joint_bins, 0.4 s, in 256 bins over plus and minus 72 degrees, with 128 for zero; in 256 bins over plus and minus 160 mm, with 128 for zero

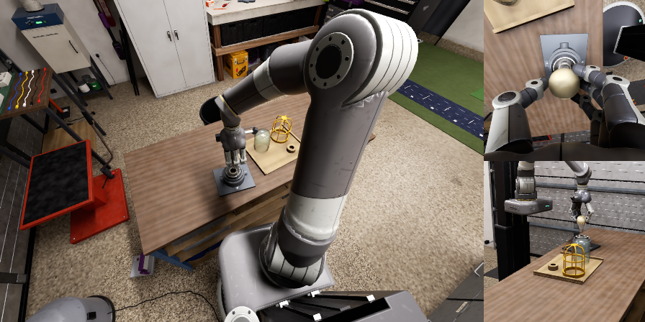R joints 33 20 46 122 -35 53 -167, 494 53 191, 0 0 -100, -100 3 0, 55, tips 0 -40 175, 30 22 178, 0 38 178, -30 22 178. Torso joints 829. Camera 11 139 838, 57 -14 -81, -25 -97 0

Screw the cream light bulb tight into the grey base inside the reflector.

126 129 128 129 127 127 130 67 128 128 128 128 128 128 128 128 128 128 128 128 128
